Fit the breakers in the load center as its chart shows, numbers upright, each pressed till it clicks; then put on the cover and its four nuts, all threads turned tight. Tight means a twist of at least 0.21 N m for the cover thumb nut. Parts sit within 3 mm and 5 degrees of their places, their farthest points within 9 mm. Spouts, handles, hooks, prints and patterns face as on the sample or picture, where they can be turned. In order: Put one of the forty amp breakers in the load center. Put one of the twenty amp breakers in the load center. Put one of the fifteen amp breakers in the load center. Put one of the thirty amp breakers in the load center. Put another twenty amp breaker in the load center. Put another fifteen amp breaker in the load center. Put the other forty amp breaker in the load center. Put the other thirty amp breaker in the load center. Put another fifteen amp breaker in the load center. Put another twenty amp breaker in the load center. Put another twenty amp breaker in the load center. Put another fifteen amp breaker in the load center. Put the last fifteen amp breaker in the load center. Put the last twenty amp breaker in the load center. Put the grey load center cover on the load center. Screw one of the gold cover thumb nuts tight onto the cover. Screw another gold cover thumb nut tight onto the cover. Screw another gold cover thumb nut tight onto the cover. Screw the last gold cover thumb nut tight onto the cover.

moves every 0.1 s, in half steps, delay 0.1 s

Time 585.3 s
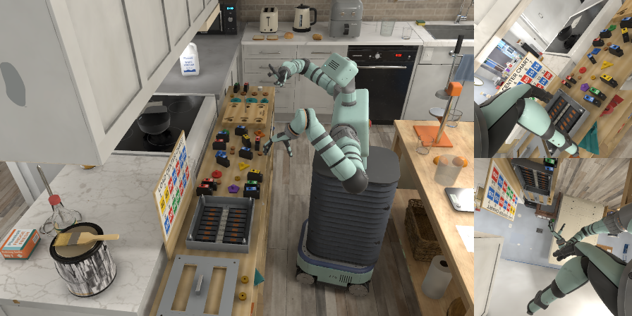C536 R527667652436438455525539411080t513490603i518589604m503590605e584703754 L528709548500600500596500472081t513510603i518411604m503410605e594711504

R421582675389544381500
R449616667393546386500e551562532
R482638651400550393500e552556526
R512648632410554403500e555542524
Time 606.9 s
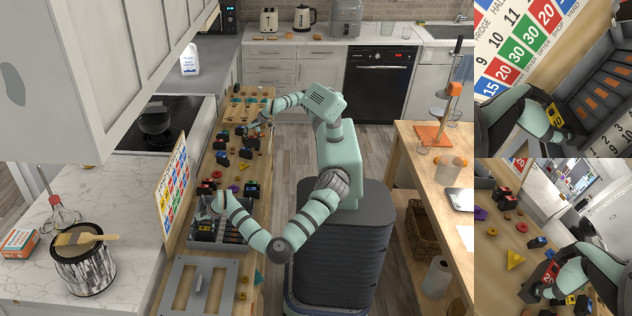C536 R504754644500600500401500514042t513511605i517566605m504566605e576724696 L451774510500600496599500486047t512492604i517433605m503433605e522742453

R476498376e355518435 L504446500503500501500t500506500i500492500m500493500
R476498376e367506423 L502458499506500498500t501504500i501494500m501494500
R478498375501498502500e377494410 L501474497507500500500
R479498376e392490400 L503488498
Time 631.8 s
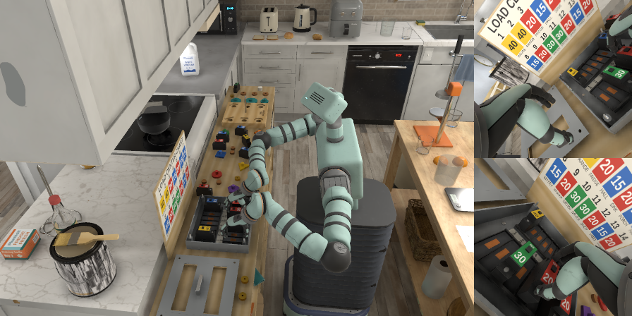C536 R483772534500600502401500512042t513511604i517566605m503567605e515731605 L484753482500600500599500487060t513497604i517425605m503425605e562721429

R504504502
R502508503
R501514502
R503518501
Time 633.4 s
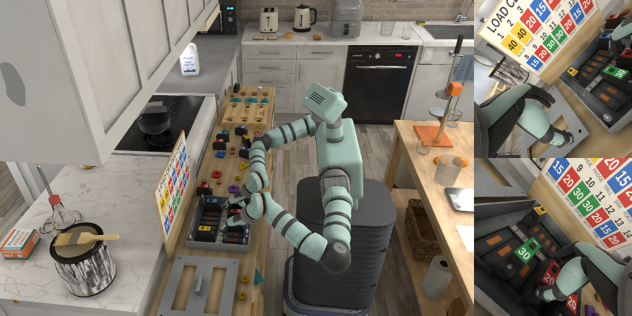C536 R483775534500600502401500512046t512509604i517568605m503568605e516733605 L484753482500600500599500487060t513497604i517425605m503425605e562721429

R514446526498498501500t500496500i500504500m500504500
R525446551498494501500t501494500i500507500m500506500
R534466576500492500500m500506500
R543488594500492500500
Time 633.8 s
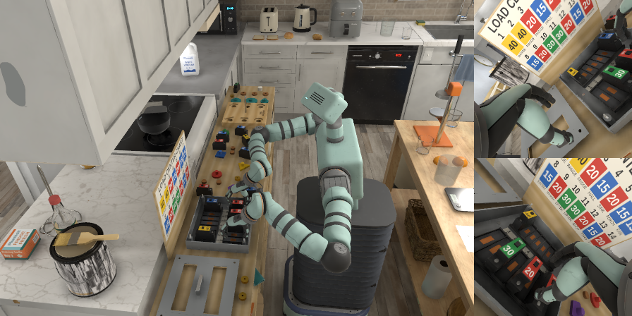C536 R487764541499600501400499509056t512505604i517573605m503573605e514727612 L485753482500600500599500487060t513497604i517425605m503425605e562721429

R547498601499490498500e504508604
R547500601501490497500e513512603
R546508596501490497500e522514599
R543514587502492499500e529522591
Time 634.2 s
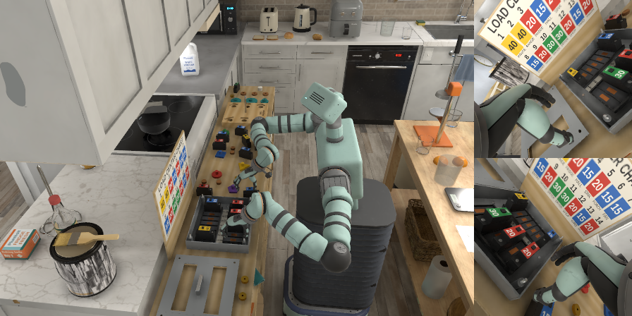C536 R496764563499600499400499501060t512503604i517575605m503576605e514728634 L484753482500600500599500487060t513497604i517425605m503425605e562721429

R529526557502494499500e526532559
R513534528
R506524510
hold
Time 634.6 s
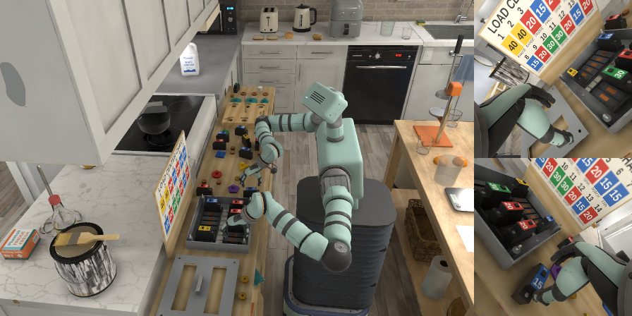C536 R501770573499600500400499498060t512503604i517575605m503576605e520734648 L485753482500600500599500487060t513497604i517425605m503425605e562721429

hold
hold
hold
hold
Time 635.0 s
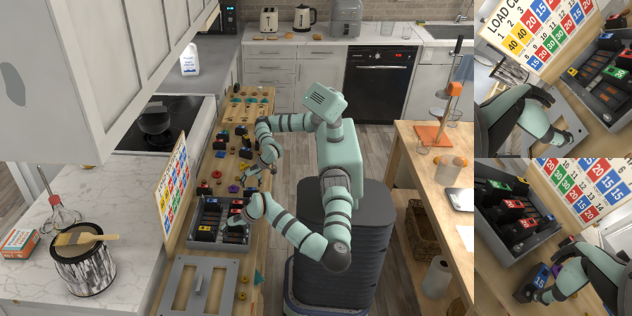C536 R501771573500600500400500498060t512503604i517575605m503576605e520734648 L484753482500600500599500487060t513497604i517425605m503425605e562721429

R502496503
R503496505
hold
hold
R503516501t500503500i501498500m500498500
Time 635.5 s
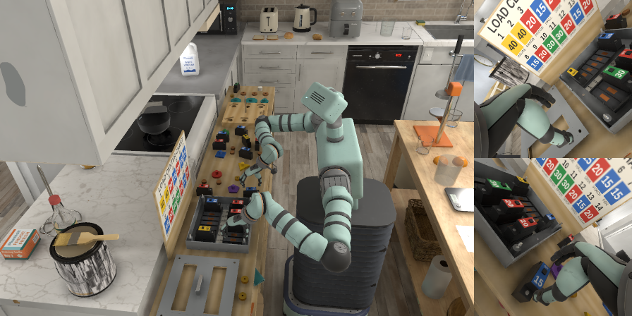C536 R501771574500600500400500498060t512503604i517575605m503576605e520734649 L484753482500600500599500487060t513497604i517425605m503425605e562721429

R502532499t500506500i501494500m500495500
R502530499t500506500i500494500
R503520501t500506500i500494500m500495500
R502512503t500505500i500495500m500495500
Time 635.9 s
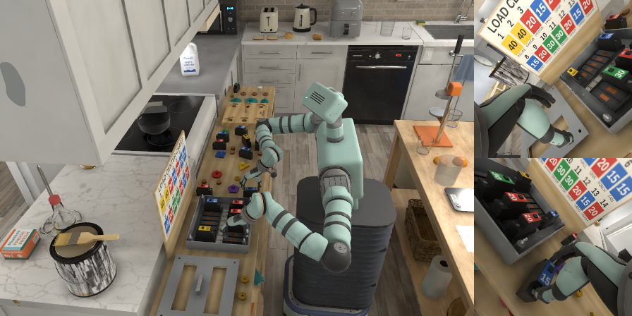C536 R501775573500600500400500498053t512506604i518572605m503573605e521739649 L484753482500600500599500487060t513497604i517425605m503425605e562721429

Rt500505500i500499500m500495500
R503500501t500499500i500501500m500495500
Rt500504500i500497500m500499500
Rt501512499i500491500m500497500
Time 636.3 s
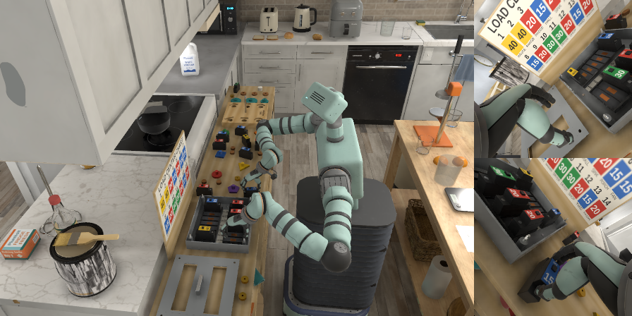C536 R501778573500600500400500498046t513510604i518569605m503568605e522740649 L484753482500600500599500487060t513497604i517425605m503425605e562721429

R501494502t501521497i499487498m501495499
R501476502t501521496i499487498
R502454503t501522496i499486498m500492499
R504430502
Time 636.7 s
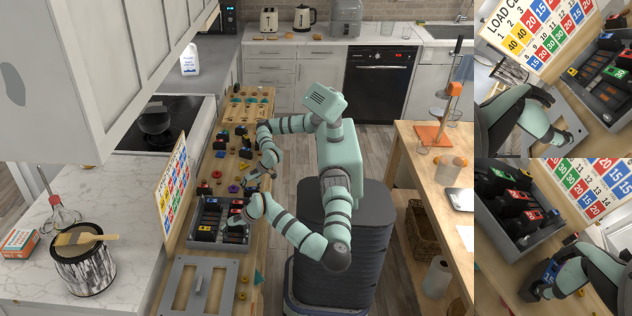C536 R501776573500600500400500498043t513512604i518567605m504568605e521739649 L484753482500600500599500487060t513497604i517425605m503425605e562721429

R502414496
R491418478500504500500e478438473
R477434456500506500500
R464462428500510500500
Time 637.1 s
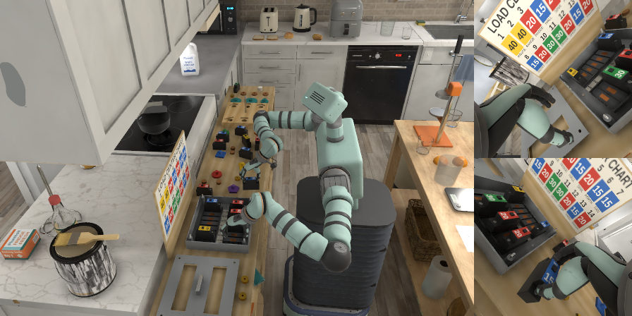C536 R500762573499600500400499498042t512512604i517567605m503567605e517725646 L484753482500600500599500487060t513497604i517425605m503425605e562721429

R454486408500512500500
R453496402498512501500e485504394
R457498409498512501500e494512400
R466504431499510503500
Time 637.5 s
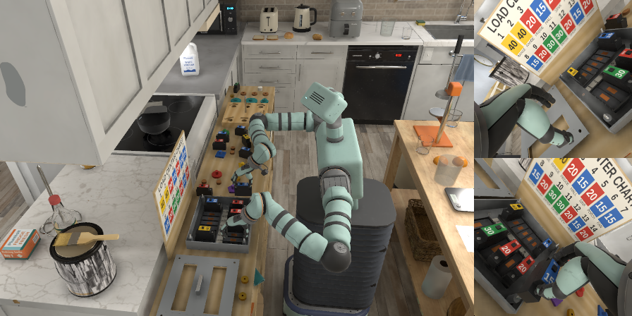C536 R490756552501600500400501507042t512512604i517567605m503567606e513719625 L484753482500600500599500487060t513497604i517425605m503425605e562721429

R479510456498506504500
R492508479
hold
hold
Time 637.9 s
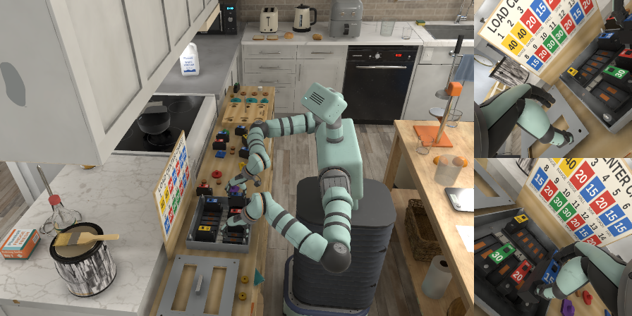C536 R485757541500600500401500513042t512512604i517567605m503567606e513721613 L484753482500600500599500487060t513497604i517425605m503425605e562721429

hold
R501508502503500501500
R501524502507498500500
R501538502
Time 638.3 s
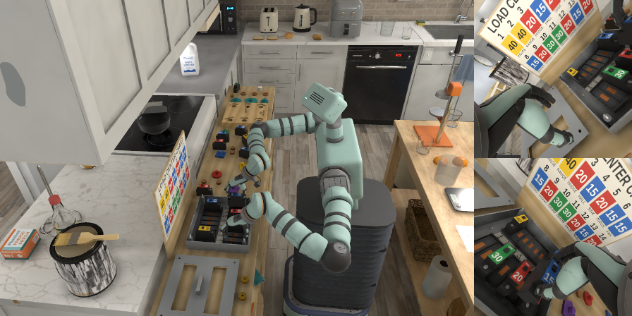C536 R484758541500600500401500513042t512512604i517567605m503567606e513722613 L484753482500600500599500487060t513497604i517425605m503425605e562721429

R501546502
R504544502
R504534502 L504496502
R503520501
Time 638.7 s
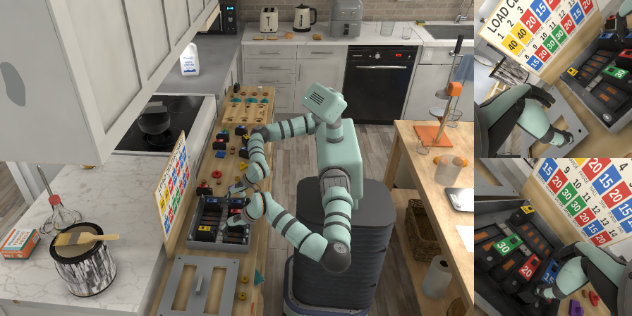C536 R484769541500600503401499512042t512512604i517567605m503567606e514728612 L484753482500600500599500487060t513497604i517425605m503425605e562721429

R503508501
hold
hold
hold
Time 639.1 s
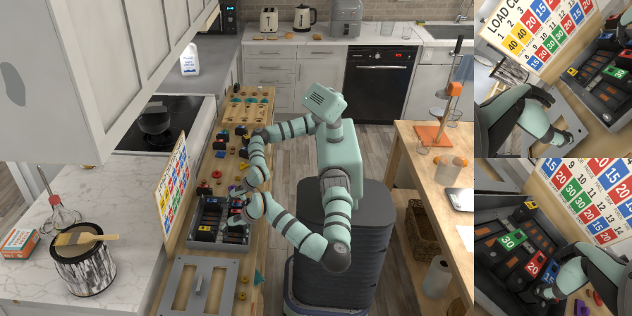C536 R484772541500600503401499512042t512512604i517567605m503567606e514730612 L485753482500600500599500487060t513497604i517425605m503425605e562721429

R504500502
R503504501
R503508501
R502510503
R502512503
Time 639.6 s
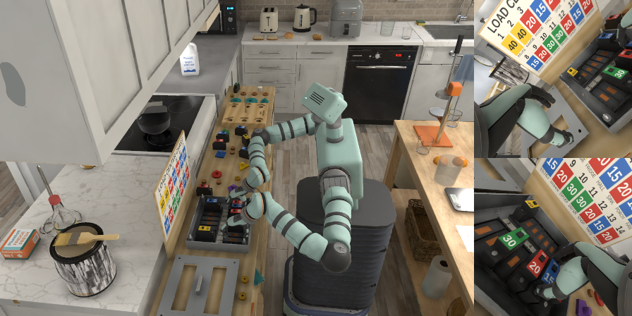C536 R484774541500600503401499512042t512512604i517567605m503567606e514731612 L485753482500600500599500487060t513497604i517425605m503425605e562721429

R501516502
R501522502
R502526503
R502526503502500499500
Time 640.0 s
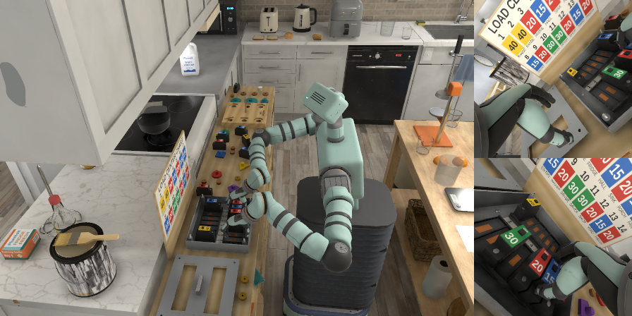C536 R484775541499600503401499512042t512512604i517567605m503567605e515732612 L485753482499600500599501487060t513497604i517425605m503425605e562721429

hold
hold
R502516503t501516498i500489499m501494499 L490502485500514500500
R502504503t500505500i500496500m500498500 L480508465500528500500
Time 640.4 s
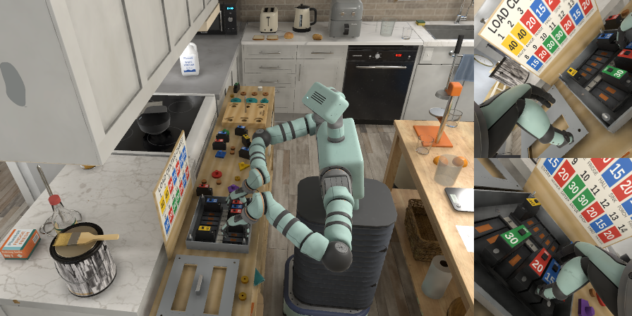C536 R484775541500600503401499512042t512512604i517567605m503567605e515732612 L485753482499600500599501485060t513497604i517425605m503425605e562721429

R501500502t500499500i500501500m500501500 L470514441500544500500
R503494501t500499500i500502500 L462518425500558500500
R504476502t500499500i500503500m500503500 L458522415498568501500e474548514
R503454508501498502500t500499500i500503500m500503500e498482504 L458524411498570501500e449536520
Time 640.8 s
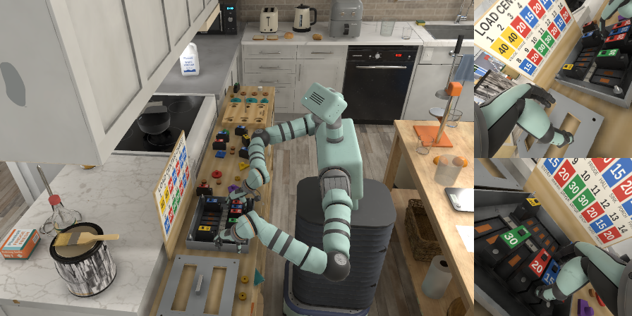C536 R484775541500600503401500512046t512509604i517569605m503569605e514732612 L477757467500600501587500450060t513497604i517425605m503425605e563733430

R492446533500488500500t500495500i500505500m500506500 L460522414498568501500e432518524
R480452562500474500500t500493500i500506500m500506500 L462520420497564502500e417504529
R471470589498460501500t500495500 L470514441497552502500
R465488605499452498500 L480508461496536500500
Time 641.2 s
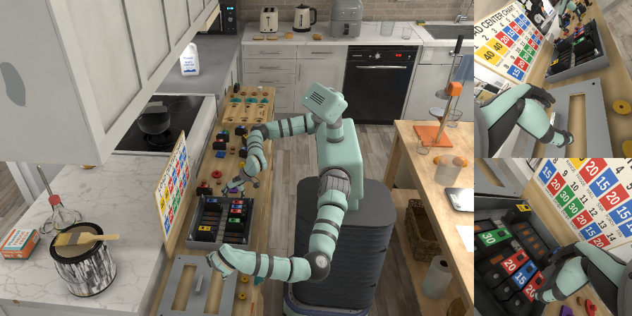C536 R481764550499600503400499497057t512504605i517574606m503574605e513729621 L468763448500600502552502415060t513497604i517425605m503425605e549738434

R463496611499452498500 L492502479496518500500
R464498608500450500500t501500500
R466498607500450500500
R464498608500450500500m501500500
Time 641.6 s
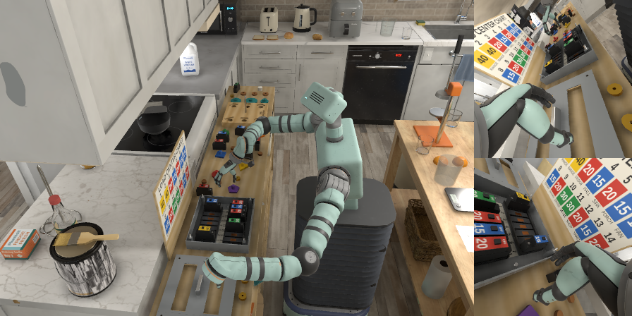C536 R472764574499600501408499460060t512503604i517575605m503576605e520735648 L465764444500600501541501409060t513497604i517425605m503425605e541736438

R461500610500450500500
R461498610499450498500e533512545
R461498610502450499500e522508527
R461498607502450499500e509500514
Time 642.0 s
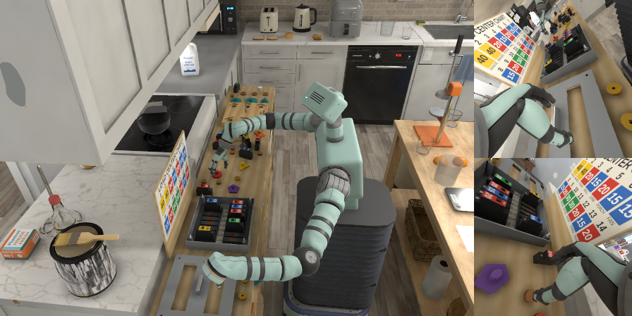C536 R462764598499600500430499429060t513503604i517575605m504576605e529738664 L465764444500600500541500409060t513497604i517425605m503425605e541736438

R463498603500450500500
R465498598500452500500
R474496578503464501500
R484496553503476501500
